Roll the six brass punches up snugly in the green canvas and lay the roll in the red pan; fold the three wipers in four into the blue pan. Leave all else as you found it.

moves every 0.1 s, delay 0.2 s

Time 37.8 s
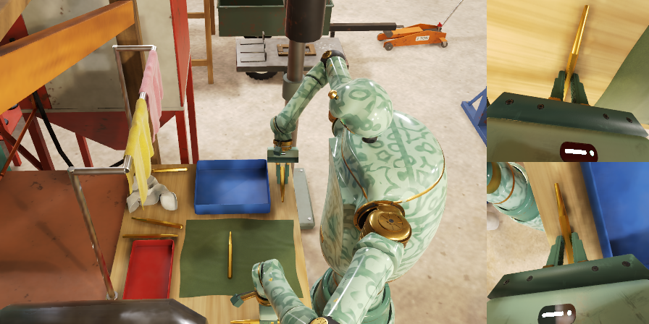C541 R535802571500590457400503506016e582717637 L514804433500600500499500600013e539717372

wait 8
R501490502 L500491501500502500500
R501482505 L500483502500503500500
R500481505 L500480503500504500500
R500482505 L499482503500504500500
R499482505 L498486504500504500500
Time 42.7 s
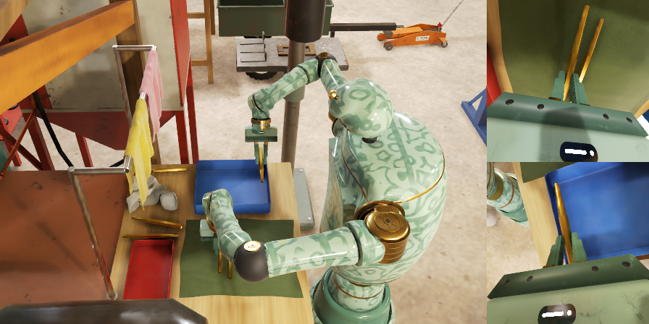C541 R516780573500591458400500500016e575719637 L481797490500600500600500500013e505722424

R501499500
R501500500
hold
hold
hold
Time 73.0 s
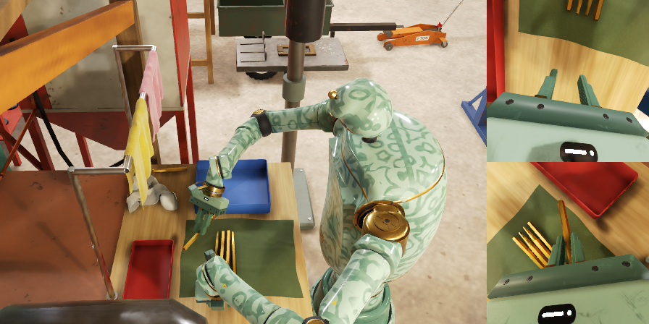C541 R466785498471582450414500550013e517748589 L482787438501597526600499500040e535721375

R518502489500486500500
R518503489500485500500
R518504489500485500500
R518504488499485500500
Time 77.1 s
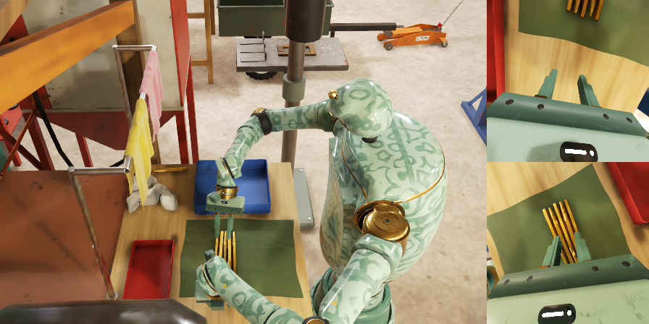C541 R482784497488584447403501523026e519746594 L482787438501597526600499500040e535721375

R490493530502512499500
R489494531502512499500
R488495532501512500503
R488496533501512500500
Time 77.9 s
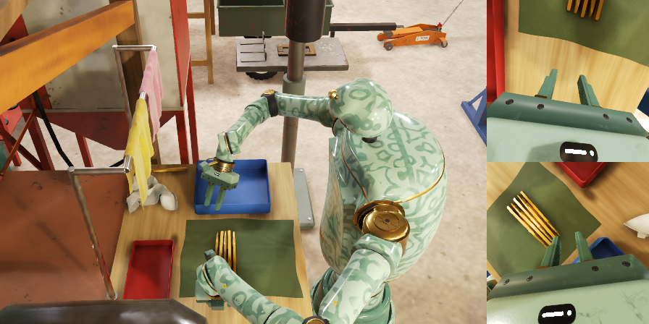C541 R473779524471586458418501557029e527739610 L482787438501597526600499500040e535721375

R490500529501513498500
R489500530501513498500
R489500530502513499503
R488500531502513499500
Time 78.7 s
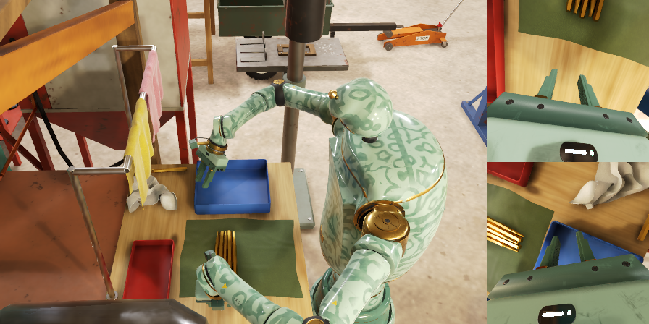C541 R462780553461589475448502585032e535735618 L482787438501597526600499500040e535721375

R487500530501513499500
R487500528501512499500
R486499528502513499500
R486499527502513498500
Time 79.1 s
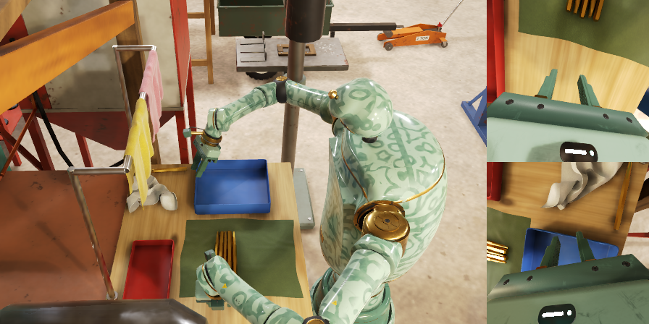C541 R457780565459590482464502593032e536733620 L482787438501597526600500500040e535721375

R487500524501512498500
R486500522501513499500
R485500520501512499500
R485503518501508499500e492497494
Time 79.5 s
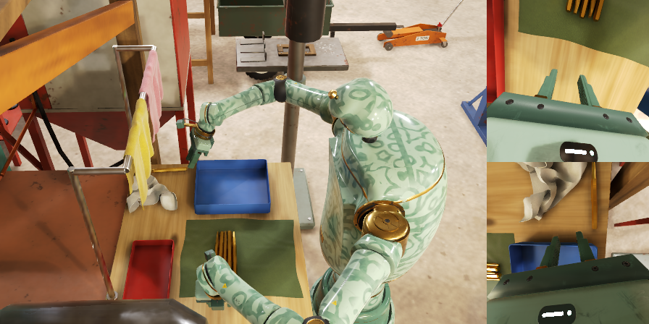C541 R450780578459591493485501599032e535732619 L482787438501597526600500500040e535721375

R484507516501504499500
R483511514501503499500
R482515512500502499500
R481518511500502499500
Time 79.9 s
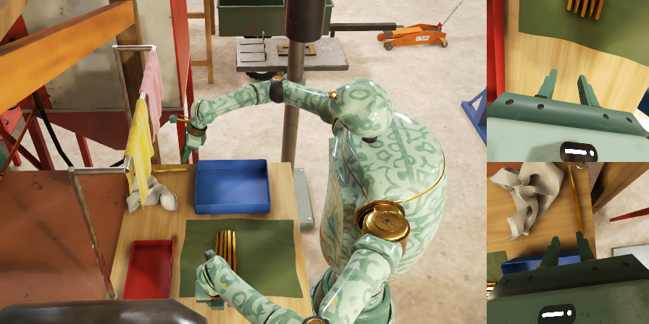C541 R442783585461592497494500600032e531732615 L482787438500597526600500500040e535721375

R483518510500502499500
R490511505
hold
R501500500
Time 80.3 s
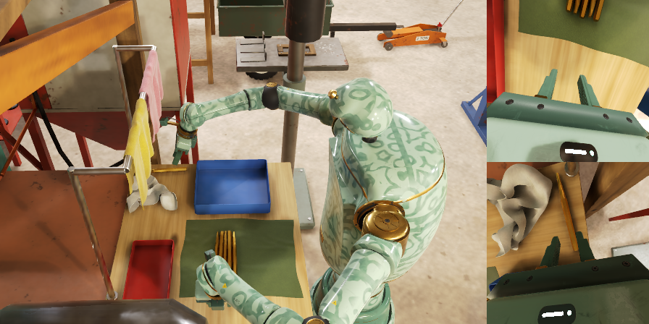C541 R436790589463593498497501600032e526735610 L482787438501597526600499500040e535721375

hold
R499502500
R492512501
R485522502501499500497
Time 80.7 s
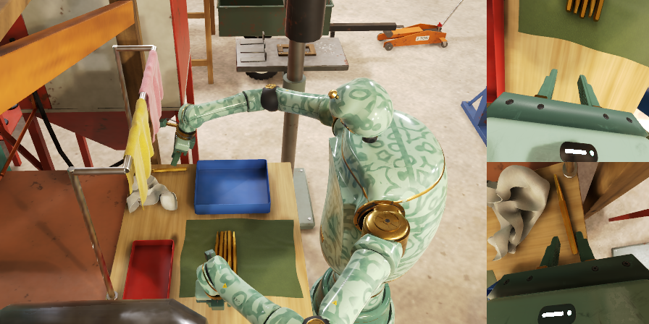C541 R435790589462593498497501600032e526736609 L482787438501597526600500500040e535721375

R485522501501498500500
R489518500
R493512501500499501500
R497506501
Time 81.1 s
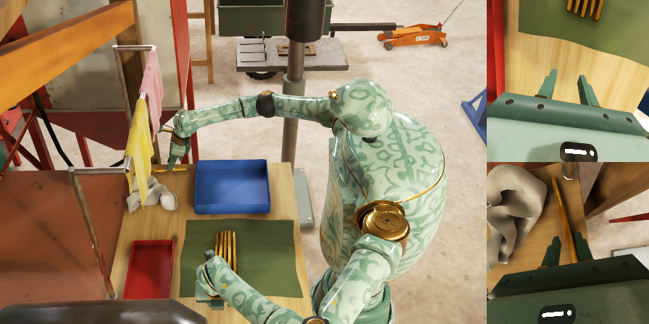C541 R429799590463593498495500600029e521739601 L482787438501597526600499500040e535721375

R499504500
R499503500
hold
hold
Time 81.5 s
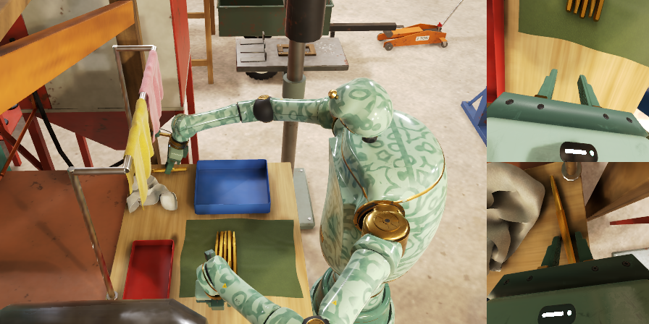C541 R428802590462593497494500600029e520741600 L482787438500597526600500500040e535721375

hold
R500500500500500500491
hold
hold
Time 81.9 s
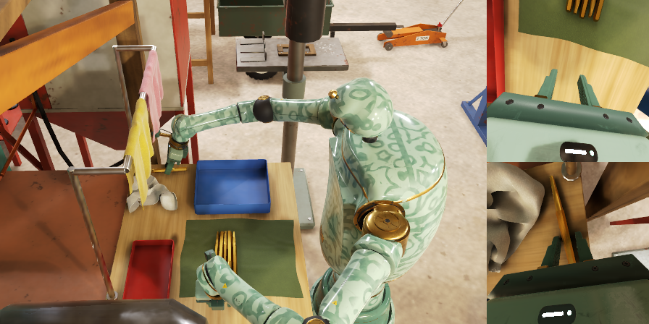C541 R428802590462593497494500600020e520741600 L482787438501597526600499500040e535721375

hold
R500500500500500500490
hold
hold
hold
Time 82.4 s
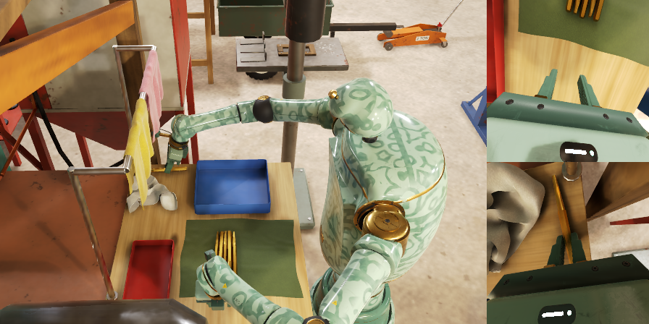C541 R428802590462593497494500600014e520741599 L482787438501597526600499500040e535721375

R500500500500500500493
hold
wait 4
R501491500
R502481500
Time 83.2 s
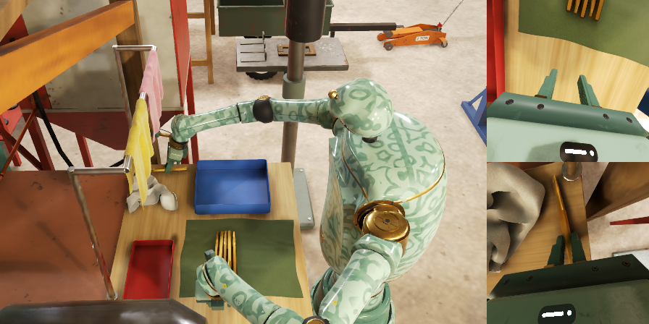C541 R428802590462593497494500600014e520741599 L482787438501597526600499500040e535721375

R503476500
R505477500
R508478499
R510478498500499500500
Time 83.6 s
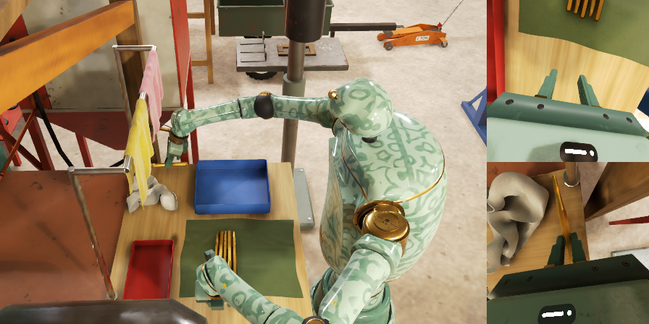C541 R429793590462593497494500600014e522737603 L482787438501597526600499500040e535721375

R513479497500498500500
R516481496500498500500
R517484495500498500500e511491515
R517488493499497500500e509492513
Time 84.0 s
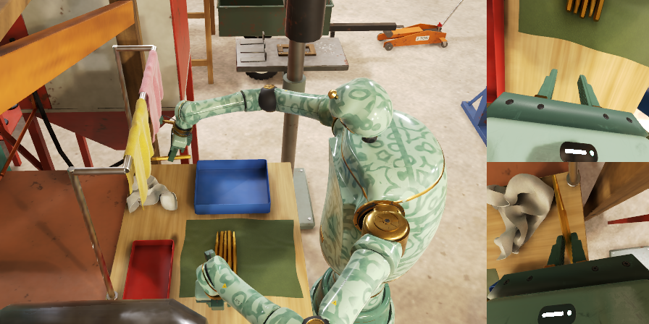C541 R436784588462592497492500600014e526734610 L482787438501597526600499500040e535721375

R517492490499493500500
R518496488500489499500
R518498484500488499500
R518498478499488500500
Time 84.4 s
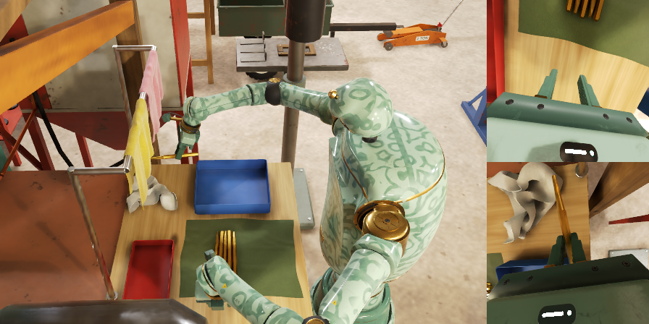C541 R442781585463593493482500598014e530732615 L482787438501597526600499500040e535721375

R519497475500488500500
R519497472500487500500
R519498468499487500500
R520498466499487499500
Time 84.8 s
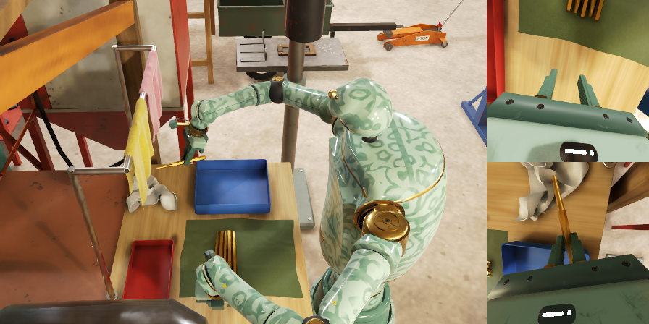C541 R450780574465593487464500593014e533732617 L482787438501597526600499500040e535721375

R520498464500487499500
R519498463500488500500
R518499463500488500500
R518499464499488500500
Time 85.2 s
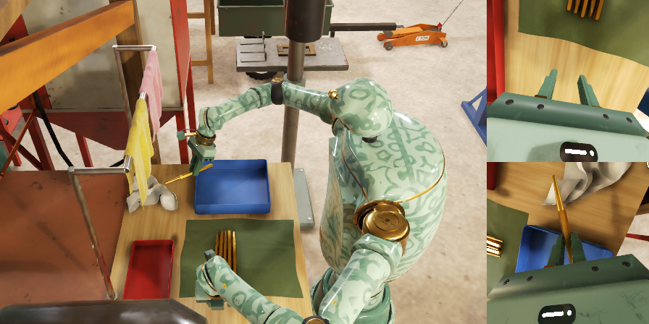C541 R458780558468593480446500584014e531733616 L482787438501597526600499500040e535721375

R517498464499487500500
R516498465500487500500
R514498467500488500500
R513499468499488500500
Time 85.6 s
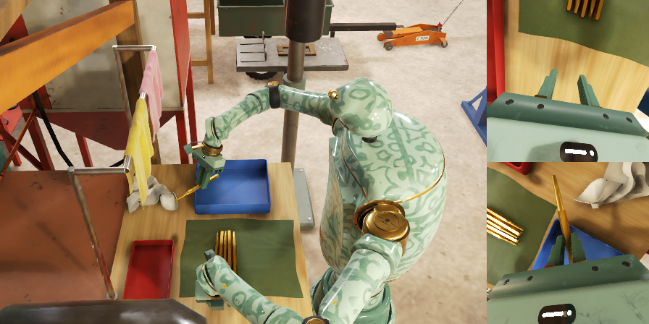C541 R465780542473593474431500573014e528735611 L482787438501597526600499500040e535721375

R512499470499487500500
R512500472500487500500
R511501473500487500500
R511502473500487500500
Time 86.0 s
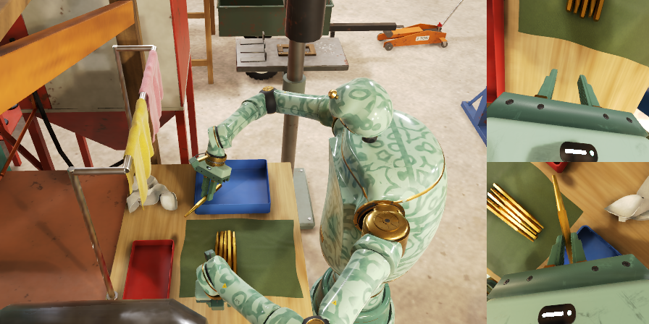C541 R471780528478593469418500558014e523736605 L482787438501597526600499500040e535721375

R511504474499488500500
R510504474499488500500
R509505474500487500500
R509505474500487500500
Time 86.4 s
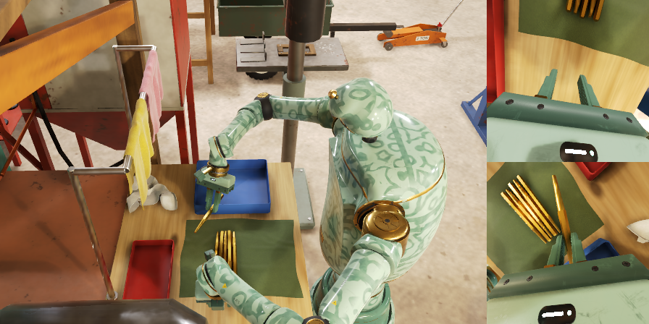C541 R475782516485593465409501540014e519739598 L482787438501597526600499500040e535721375

R509506474499487500500
R509507475499488501500
R508508475500488501500
R507508475500487500500
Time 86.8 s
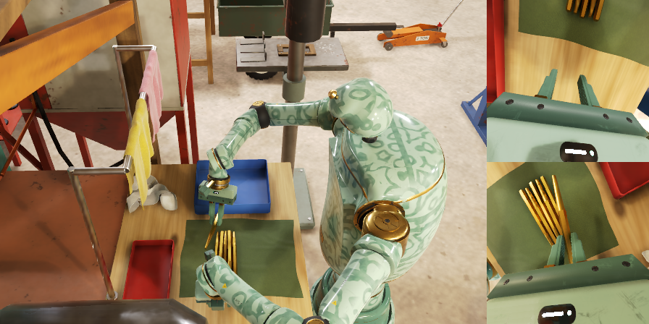C541 R478785505492593463402500522014e515742590 L482787438501597526600499500040e535721375

R507508475500487500500
R506507477500488500500
R503504486499493500500
R501500496
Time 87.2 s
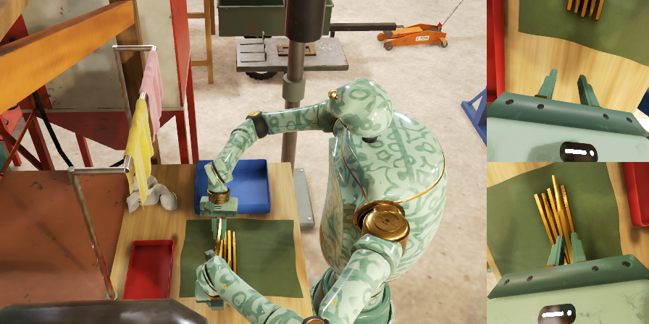C541 R481790494500593463400501502014e512744580 L482787438501597526600499500040e535721375

hold
hold
R504504501
R507509502
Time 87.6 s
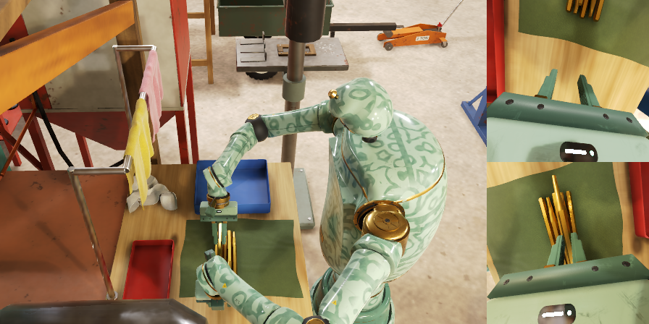C541 R481790493500592462400501500014e512745579 L482787438501597526600499500040e535721375

R508510502
R507508502
R506507501
R504507501
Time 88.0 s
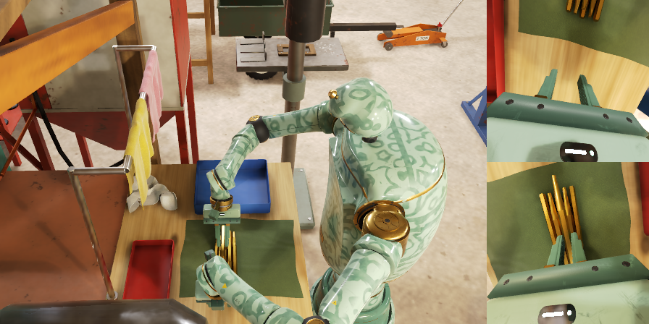C541 R484794493500592462400500501014e514748580 L482787438501597526600499500040e535721375

R502505501
R501504500
R501503500
R501503500
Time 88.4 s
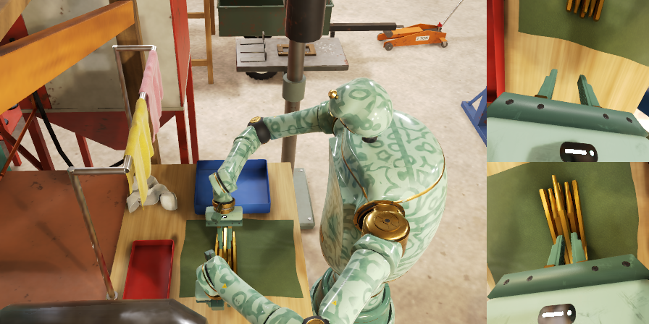C541 R485797494500592462400501501014e515749581 L482787438501597526600499500040e535721375

R501502500
R501501500
hold
R500500500500500500510
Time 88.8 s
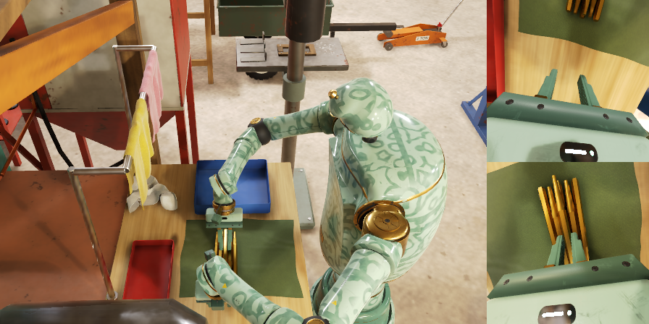C541 R485798494500592462400501501014e515750580 L482787438501597526600499500040e535721375

hold
hold
hold
hold
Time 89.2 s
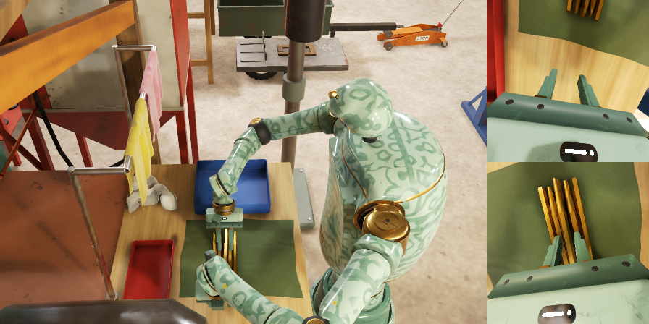C541 R485798493500592462400501500024e515750580 L482787438501597526600499500040e535721375

hold
R500489502501500500500 L500500502
R500479503502500500500 L499500503
R500480504503500500500 L498500504
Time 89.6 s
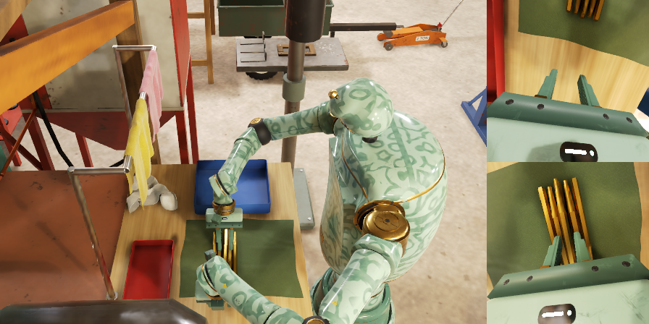C541 R485796494500593462400501501024e515749581 L482787438501597526600499500040e535721375

R499486504503500500500 L497501506
R498492505504499500500 L495502507498500500500
R497497506506499500503 L494502508496500500500
R494500507506500500500 L493502510495500500500
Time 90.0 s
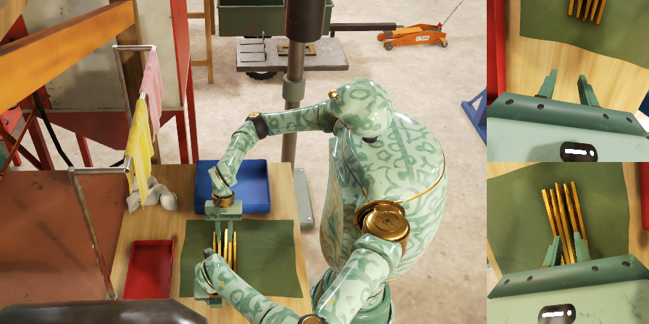C541 R484790496500594467400500500024e512743581 L481787440501597525600499500040e532721378

R492501507506500500500 L492503511495500500497
R490501508507500500500 L490503513495500501497
R488501508507500500504 L488504515495500501500
R486501508506500501500 L487505518496500500500
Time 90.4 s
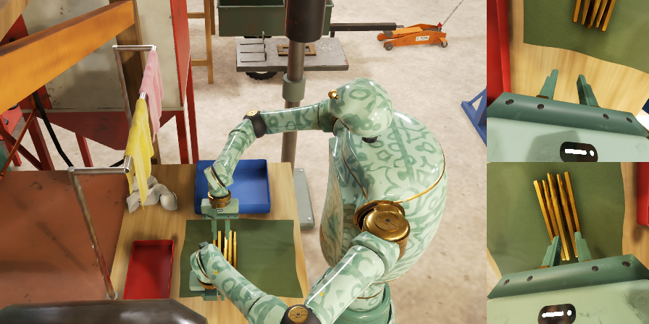C541 R480791499501598478400501500031e510740578 L476789446500599516600500500037e526721384

R484502509507500500500 L486505520496500500500
R482503510507500500500 L484505521495500500500
R480504510506500501503 L482506523495500500500
R479505510506500501500 L481506525495500501500
